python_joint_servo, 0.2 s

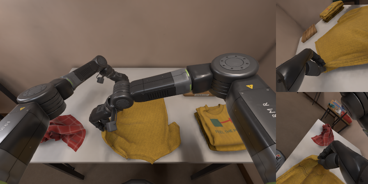R joints 98 7 -106 100 88 -38 9, 354 151 872, -4 -2 -100, 7 100 -2, 0, tips 14 38 125, 21 49 125, 4 47 125, -12 47 122, -28 49 109. L joints 80 16 -81 38 117 -68 -75, 623 89 828, 0 -5 -100, -8 100 -5, 0, tips 15 -39 125, 21 -54 126, 6 -52 127, -13 -47 122, -28 -49 109. Torso joints 259. Base. Head 0 42. Camera 112 1 1349, 69 0 -72, 0 -100 0
right.servo_j([1.708, 0.120, -1.853, 1.738, 1.540, -0.664, 0.154])
right.gripper.move(0.000)
right.move_thumb(0.014, 0.038, 0.125)
right.move_index(0.021, 0.049, 0.125)
right.move_middle(0.004, 0.047, 0.125)
right.move_ring(-0.012, 0.047, 0.122)
right.move_little(-0.028, 0.049, 0.109)
left.servo_j([1.399, 0.279, -1.421, 0.655, 2.039, -1.184, -1.301])
left.gripper.move(0.000)
left.move_thumb(0.015, -0.039, 0.125)
left.move_index(0.021, -0.054, 0.126)
left.move_middle(0.006, -0.052, 0.127)
left.move_ring(-0.013, -0.047, 0.122)
left.move_little(-0.028, -0.049, 0.109)
torso.move(0.259)
base.move(0.000, 0.000, 0.000)
head.move(0.000, 0.732)

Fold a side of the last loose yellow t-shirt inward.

right.servo_j([1.716, 0.202, -1.829, 1.802, 1.565, -0.657, 0.089])
right.move_thumb(0.021, 0.080, 0.100)
right.move_index(0.018, 0.025, 0.113)
right.move_middle(0.005, 0.035, 0.119)
left.servo_j([1.401, 0.275, -1.421, 0.655, 2.037, -1.183, -1.296])
left.move_thumb(0.021, -0.083, 0.100)
left.move_index(0.019, -0.030, 0.114)
left.move_middle(0.005, -0.037, 0.119)
head.move(-0.003, 0.731)
